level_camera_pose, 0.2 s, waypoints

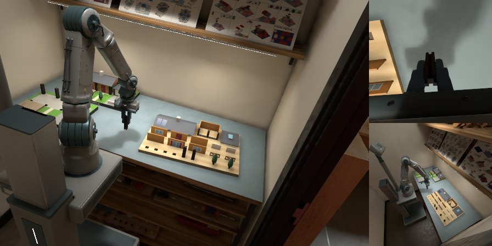R -187 739 1064, -1 100 -1, -97 -1 23, 16. Base. Camera 854, 8 55 83, 99 -15 0
R453685516499600499403499523016 B500500500

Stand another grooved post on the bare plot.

R441685521498600499403498524000
